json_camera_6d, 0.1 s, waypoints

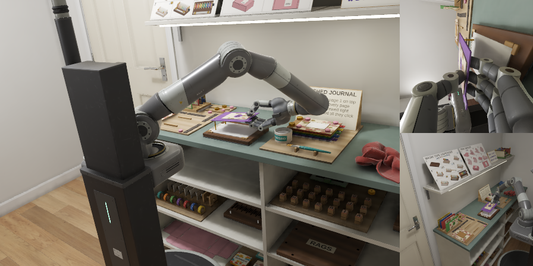R 225 -71 1514, -79 15 59, 33 92 21, 0, tips 0 -14 175, 30 9 177, 0 9 177, -30 9 177. Base. Camera 1435, -11 -92 -37
{"arm": {"position": [0.225, -0.071, 1.514], "rotation": [0.514, -0.363, 0.777, 0.330, 0.920, 0.212], "gripper": 0.000, "thumb": [0.000, -0.014, 0.175], "index": [0.030, 0.009, 0.177], "middle": [0.000, 0.009, 0.177], "ring": [-0.030, 0.009, 0.177]}, "base": [0.000, 0.000, 0.000]}

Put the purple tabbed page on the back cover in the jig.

{"arm": {"position": [0.226, -0.062, 1.518], "rotation": [0.516, -0.363, 0.776, 0.327, 0.920, 0.214], "gripper": 0.000, "thumb": [0.000, 0.016, 0.158], "index": [0.030, -0.007, 0.170], "middle": [0.000, -0.007, 0.170], "ring": [-0.030, -0.007, 0.170]}, "base": [0.000, 0.000, -0.001]}
